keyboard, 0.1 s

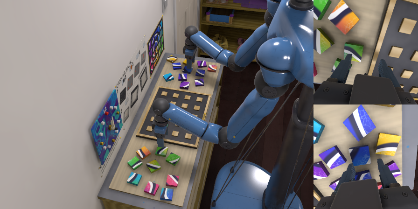R 136 1241 1576, 0 100 0, 35 0 94, 56. L -41 1231 992, 0 100 0, 27 0 96, 67. Base. Camera 1299, -4 71 71, 100 6 0

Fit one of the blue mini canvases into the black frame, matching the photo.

R> a4 s1 L> a1 f2 s7
